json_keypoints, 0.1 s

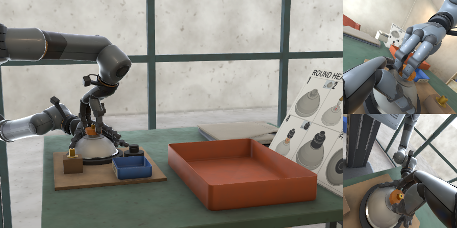R 536 -104 102, 1 2 -100, -53 84 1, 38, tips 17 18 124, 26 73 125, 6 72 124, -14 42 56. L 538 -104 51, 11 -91 -41, -99 -8 -9, 96, tips 21 16 121, 31 -120 117, 6 -109 123, -22 -144 97. Base. Camera 590 -1480 388, 13 98 -18, 99 -13 -1
{"right": {"points": [534.9, -106.2, 222.1, 551.4, -128.2, 101.8, 520.4, -79.3, 102.5], "thumb": [16.9, 18.2, 123.8], "index": [25.9, 72.7, 124.6], "middle": [5.6, 72.4, 124.0], "ring": [-13.5, 42.3, 56.3]}, "left": {"points": [524.6, 5.3, 99.3, 479.9, -108.1, 45.3, 595.1, -99.1, 55.8], "thumb": [20.8, 16.3, 120.7], "index": [30.6, -119.7, 116.9], "middle": [5.6, -109.1, 123.3], "ring": [-21.9, -144.1, 97.1]}, "base": [0.0, 0.0, 0.000]}

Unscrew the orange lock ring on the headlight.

{"right": {"points": [536.0, -106.5, 223.0, 554.9, -115.1, 102.8, 516.6, -94.6, 103.2], "thumb": [18.6, 39.0, 119.6], "index": [25.0, 63.3, 122.6], "middle": [5.6, 64.2, 121.4], "ring": [-13.4, 42.4, 56.2]}, "left": {"points": [525.9, 5.8, 92.8, 480.4, -107.4, 39.2, 595.7, -98.4, 47.9], "thumb": [17.5, 6.0, 124.0], "index": [30.7, -119.8, 117.0], "middle": [5.6, -96.1, 125.3], "ring": [-22.2, -143.8, 97.3]}}
